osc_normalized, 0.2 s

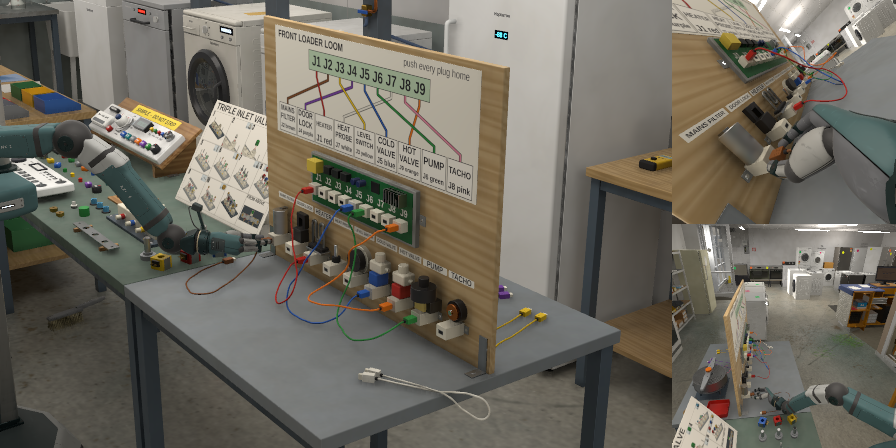R 612 603 78, 13 98 -12, 99 -13 2, 12, tips 15 28 124, 15 66 126, 6 43 77. Base. Camera 2703 -775 995, -75 58 -33, 61 79 -1

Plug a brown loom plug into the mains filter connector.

[0.000, 0.000, 0.000, 0.000, 0.000, 0.000, 0.75, 0.000, 0.000, 0.000, 0.000, 0.000, 0.000, 0.002, -0.001, -0.011, 0.000, 0.000, 0.000]
